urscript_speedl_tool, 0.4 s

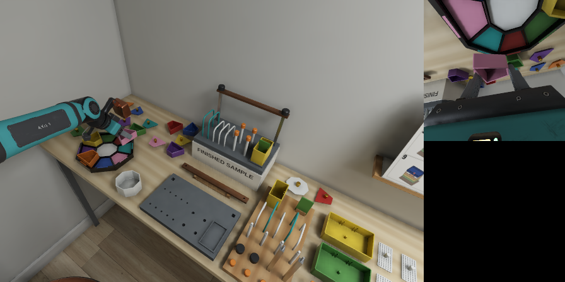R -335 661 740, 32 83 46, -82 0 58, 58. Base. Camera 764, 5 68 73, 100 -7 0

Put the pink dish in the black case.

speedl(in_tool([0.111, -0.033, -0.047, -0.02, -0.02, -0.03]), a=5)
rq_move(143)
set_base([0.000, 0.000, 0.000])
